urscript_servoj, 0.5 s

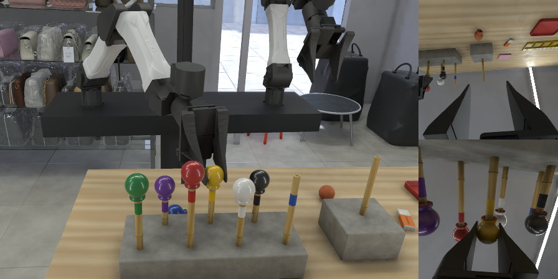R joints 28 51 81 -38 109 2, 685 -29 945, 98 16 -7, -16 99 2, 33. L joints 0 -26 126 27 89 0, 384 296 1035, 80 -2 -59, 2 100 0, 58. Camera 1199 -141 1252, -89 18 -41, 17 98 5
servoj([0.4874, 0.8901, 1.4172, -0.6629, 1.8979, 0.0398]) # right
rq_move(144) # right
servoj([0.0066, -0.4610, 2.1971, 0.4718, 1.5590, -0.0034]) # left
rq_move(58) # left

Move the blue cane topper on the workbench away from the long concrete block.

servoj([0.4874, 0.8879, 1.4210, -0.6640, 1.8979, 0.0404]) # right
rq_move(82) # right
